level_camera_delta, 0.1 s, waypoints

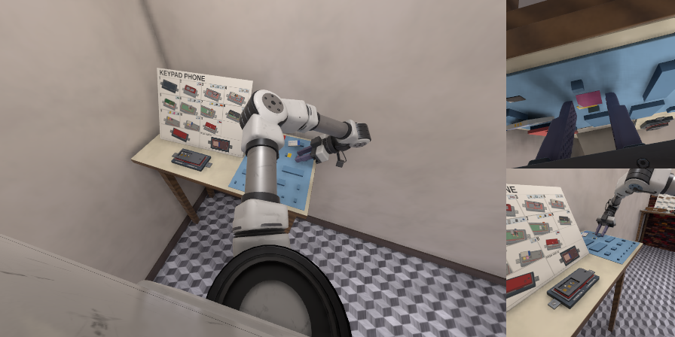R 195 514 498, -66 70 26, -36 0 -93, 33. Camera 531, 0 77 64, 100 0 0

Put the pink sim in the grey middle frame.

R500499500500500500490
